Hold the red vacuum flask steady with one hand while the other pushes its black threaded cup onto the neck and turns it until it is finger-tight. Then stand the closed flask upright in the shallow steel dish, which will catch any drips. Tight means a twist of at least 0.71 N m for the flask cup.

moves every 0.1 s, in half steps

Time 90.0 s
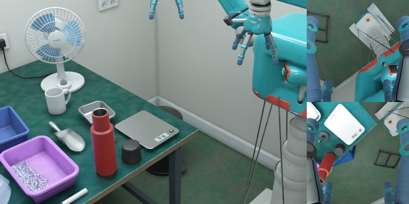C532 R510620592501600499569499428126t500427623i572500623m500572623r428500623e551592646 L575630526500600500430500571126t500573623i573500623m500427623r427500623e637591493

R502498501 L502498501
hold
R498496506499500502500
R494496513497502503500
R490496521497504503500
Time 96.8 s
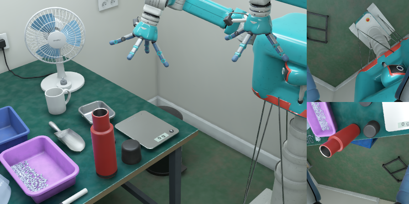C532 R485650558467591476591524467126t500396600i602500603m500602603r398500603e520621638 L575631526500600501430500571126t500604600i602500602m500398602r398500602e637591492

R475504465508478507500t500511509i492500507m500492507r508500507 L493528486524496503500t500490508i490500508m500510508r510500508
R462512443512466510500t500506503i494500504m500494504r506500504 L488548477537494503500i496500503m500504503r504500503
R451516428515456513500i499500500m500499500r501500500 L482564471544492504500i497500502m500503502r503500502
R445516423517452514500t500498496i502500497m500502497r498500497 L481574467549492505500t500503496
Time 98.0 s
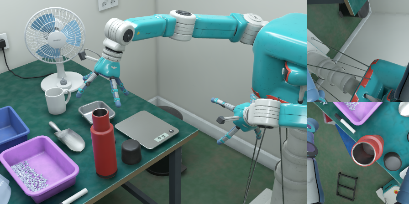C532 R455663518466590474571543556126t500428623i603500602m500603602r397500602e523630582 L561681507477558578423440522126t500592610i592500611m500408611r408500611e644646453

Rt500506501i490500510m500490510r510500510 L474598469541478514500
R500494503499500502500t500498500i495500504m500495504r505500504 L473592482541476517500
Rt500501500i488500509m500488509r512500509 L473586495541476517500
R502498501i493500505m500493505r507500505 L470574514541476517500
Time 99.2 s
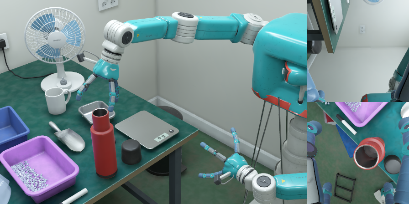C532 R454663517465590474569544558126t500432623i574500622m500574622r426500622e524630580 L548712510442500582442429459126t500592610i592500611m500408611r408500611e649695466

Rt500492498i495500501m500495501r505500501
Rt500496499 L502494501
Rt500497498 L502494504
Rt500514504i482500503m500482503r518500503
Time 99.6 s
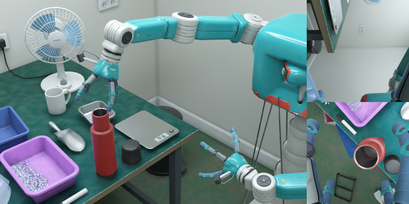C532 R454663517465590474569544558125t500429623i567500624m500567624r433500624e524630580 L548712510442500582442429459126t500592610i592500611m500408611r408500611e649695466

Rt500502500i502500499m500502499r498500499 L502496501
hold
hold
R502512501t500506499i496500499m500496499r504500499
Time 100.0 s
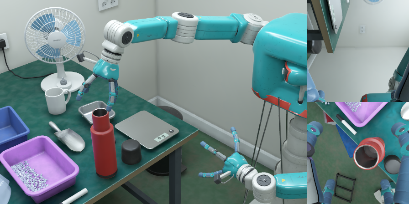C532 R454663517465590474569544558121t500432623i567500624m500567624r433500624e524630580 L548711510442500582442429459126t500592610i592500611m500408611r408500611e649695466

R502528501t500512500i489500500m500489500r511500500
R499542504t500512500i489500500m500489500r511500500
R499546504t500509500i489500500m500489500r511500500
R502550504i489500500m500489500r511500500
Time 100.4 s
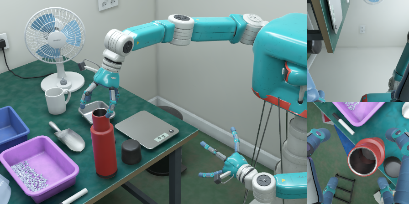C532 R454672517465590474569544558098t500445623i556500623m500556623r444500623e521634585 L548711510442500582442429459126t500592610i592500611m500408611r408500611e649695466

R502548504t500504500i489500500m500489500r511500500
R500540503t500504500i489500500m500489500r511500500
R500530503t500506500i489500500m500489500r511500500
R502514501t500508500i488500500m500488500r512500500
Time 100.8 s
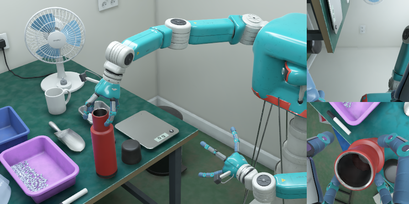C532 R454681517465590474569544558079t500450623i543500624m500543624r457500624e519639587 L548711510442500582442429459126t500592610i592500611m500408611r408500611e649695466

Rt500509500i488500500m500488500r512500500
R502498501t500509500i488500500m500501500r512500500
Rt500511500i487500500r500500499
Rt500512499i489500499m500504499r499500499
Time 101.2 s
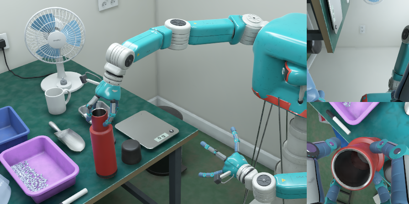C532 R454682517465590474569544558065t500461624i531500624m500540624r466500624e518639588 L548711510442500582442429459126t500592610i592500611m500408611r408500611e649695466

Rt500513499i500500499
Rt500503499i496500498m500497499r504500499
Rt500510497i479500491m500478495r525500493
Rt500521490i462500478m500460484r541500481
